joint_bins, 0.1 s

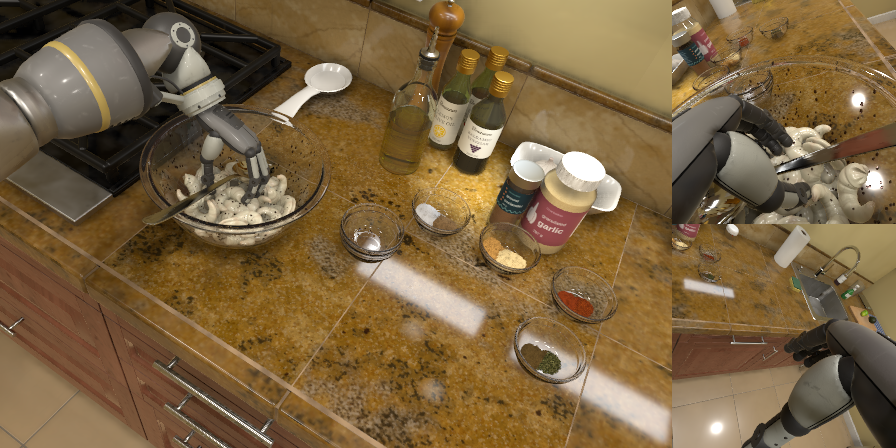R joints 161 13 -70 106 -68 108 -81, 361 57 1335, 0 0 -100, 100 0 0, 81, tips 13 -10 103, 18 89 104, 3 90 105, -11 90 102, -24 88 86. L joints 44 84 -18 49 123 -91 -55, 469 631 983, -15 -34 -93, -91 41 0, 36, tips 12 -15 104, 18 -64 105, 4 -64 106, -10 -64 102, -23 -69 92. Torso joints 196. Camera 419 105 1522, 25 62 -74, 96 -24 13

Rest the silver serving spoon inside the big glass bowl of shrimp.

128 128 128 128 128 128 128 255 128 128 128 128 128 128 128 128 128 128 128 128 128 128 128 128 128 128 128 128 128 128 114 128 128 128 128 128 128 128 128 128 128 128 128 128 129 128 128
